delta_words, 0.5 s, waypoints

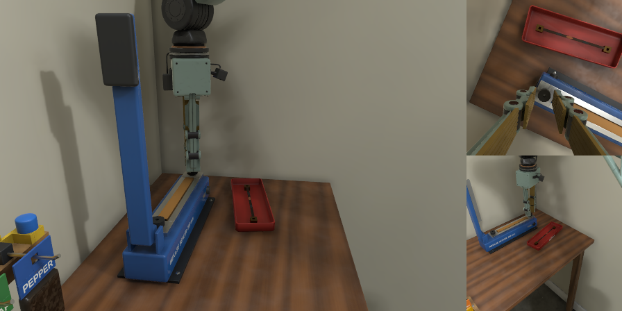R -99 289 823, 0 100 0, 19 0 -98, 35. Camera 400, 0 32 95, 100 -1 0

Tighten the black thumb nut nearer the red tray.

R left 1 down 8 tipaway 1
